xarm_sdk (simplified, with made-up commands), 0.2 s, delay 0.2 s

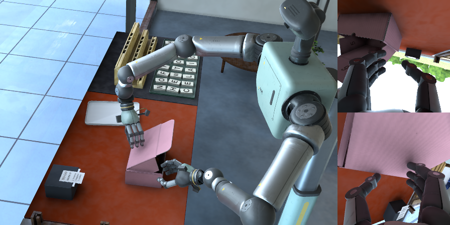R 605 -168 117, -18 51 -84, -29 79 54, 60, tips 0 -40 145, 23 38 147, 0 38 147, -23 38 147. L 493 43 132, 70 -55 -46, 52 83 -19, 35, tips 0 27 145, 23 -26 146, 0 -26 147, -23 -26 146. Base. Camera 688 1214 1344, -13 -79 -60, -99 10 8
right.set_servo_cartesian([604.9, -167.6, 117.2, 147.4, 0.5, -160.0])
right.set_gripper_position(402)
right.move_thumb(0.0, -39.7, 144.6)
right.move_index(23.0, 37.9, 146.6)
right.move_middle(0.0, 37.6, 146.6)
right.move_ring(-23.0, 37.6, 146.7)
left.set_servo_cartesian([492.7, 43.2, 131.7, -157.4, 60.3, 167.5])
left.set_gripper_position(239)
left.move_thumb(0.0, 27.3, 145.1)
left.move_index(23.0, -25.6, 146.3)
left.move_middle(0.0, -25.8, 146.7)
left.move_ring(-23.0, -25.7, 146.3)
base.move(0.0, 0.0, 0.0)

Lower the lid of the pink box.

right.set_servo_cartesian([601.8, -167.6, 108.3, 146.6, 0.1, -160.0])
right.set_gripper_position(479)
right.move_thumb(0.0, -51.6, 145.6)
right.move_index(23.0, 37.8, 146.7)
right.move_middle(0.0, 38.2, 146.6)
right.move_ring(-23.0, 38.2, 146.8)
left.set_servo_cartesian([494.8, 24.9, 187.8, -157.0, 43.2, 163.5])
left.set_gripper_position(390)
left.move_thumb(0.0, 39.8, 145.2)
left.move_index(23.0, -38.0, 146.4)
left.move_middle(0.0, -38.2, 146.8)
left.move_ring(-23.0, -38.2, 146.4)
base.move(0.0, 0.2, 0.0)
